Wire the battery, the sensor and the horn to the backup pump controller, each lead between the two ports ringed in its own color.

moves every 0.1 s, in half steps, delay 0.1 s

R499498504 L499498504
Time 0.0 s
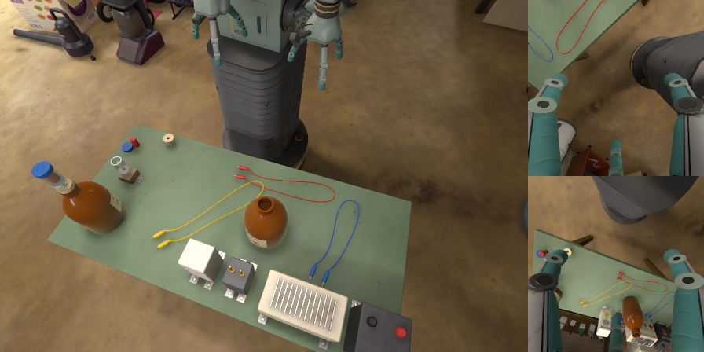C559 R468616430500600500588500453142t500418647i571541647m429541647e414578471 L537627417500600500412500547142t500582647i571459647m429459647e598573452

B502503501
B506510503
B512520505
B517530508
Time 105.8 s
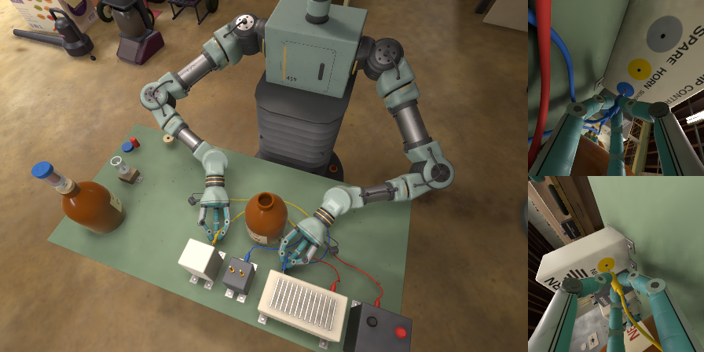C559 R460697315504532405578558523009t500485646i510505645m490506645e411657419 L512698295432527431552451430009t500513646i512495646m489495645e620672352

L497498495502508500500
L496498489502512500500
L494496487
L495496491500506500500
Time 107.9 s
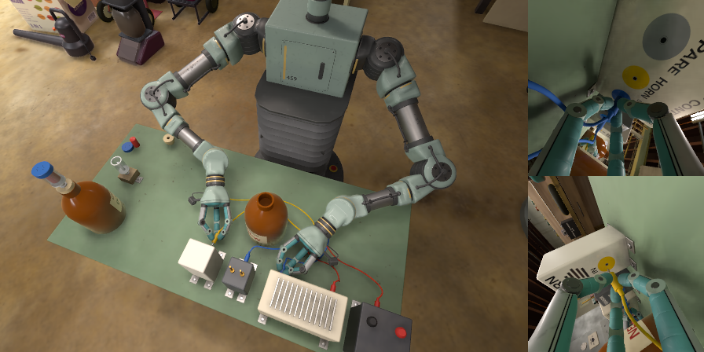C559 R460697315504532405578558523009t500486646i510506645m490507646e411657419 L510698290428528437547452426007t500510644i511493646m489494645e618669350

R500498500
hold
R500498500
R497500493500496500500 L499496496t500492496i484510490m515508491
R494502487500492500500 L500498502t500502500i496503497m503501498
R494500487 L500498502t500508502i505497500m495497501
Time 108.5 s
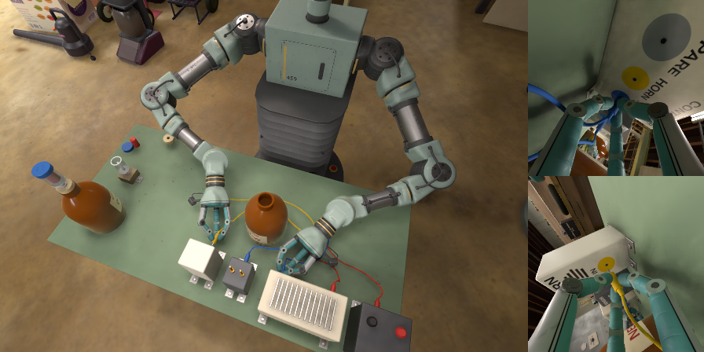C559 R460697315504532405578558523009t500486646i510506645m490507646e411657419 L510698290428528437547452426008t500511645i511494646m489494645e618669350

R495498493 L502496502t500509501i506496500m494496501
R499496496 L511492510t500508502i507496501m494495502
R501496496 L521486519t500503501i506497501m497497501
R501496494 L534478530m499499500
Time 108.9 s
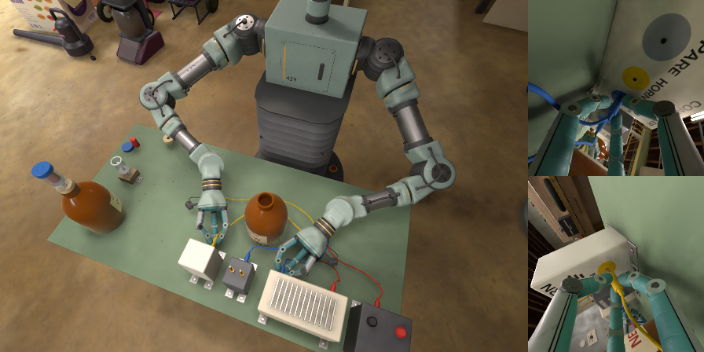C559 R458698312507532406578558525009t500486646i510506645m490507646e411656419 L510697290428528436547452426022t500520646i516491646m483491646e618669350

R499496494 L540470532t500499500i501500500
R499496496 L529476525i499501500
Li498501500
L501496504
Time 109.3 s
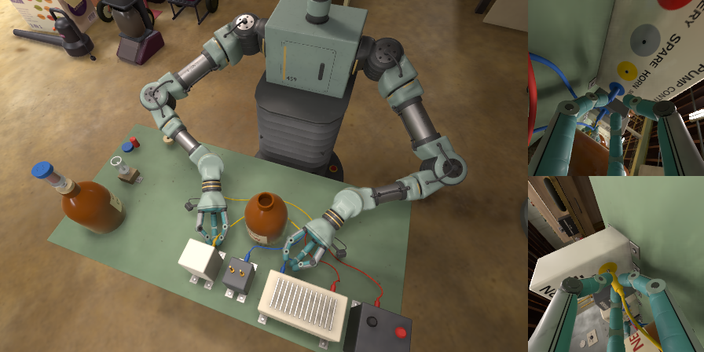C559 R459698311507532406578558525009t500486646i510506645m490507646e412656418 L517694295428528436547452426025t500520647i519489647m483490646e626666352

L500498502
hold
R500496500i482490488m519490488
R498498498t500517490i481489487m520489487
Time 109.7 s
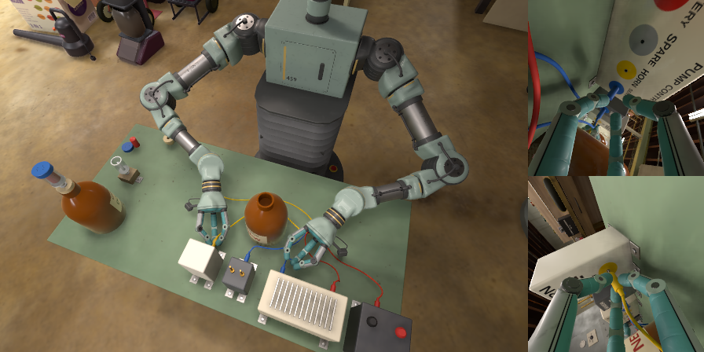C559 R459698311507532406578558525009t500486646i510506645m490507646e412656418 L517693295428528436547452426024t500520647i517490647m483490646e626666352

R495498495
R492496489
R491496482
R489496480
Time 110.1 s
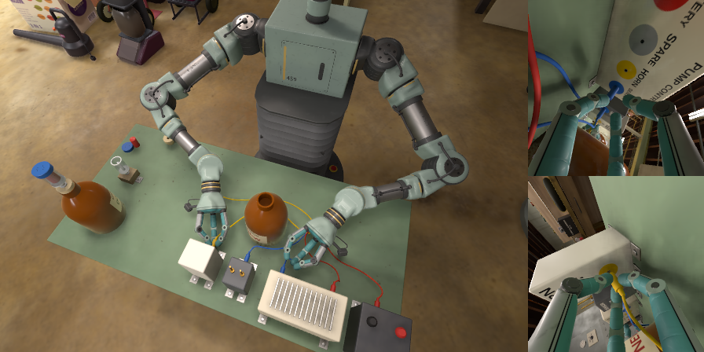C559 R458698310507532406578558526009t500487645i510506645m490507646e412656418 L517693295428528436547452426024t500520647i517490647m483490646e626666352

R489494482
R490494484
hold
R493496491
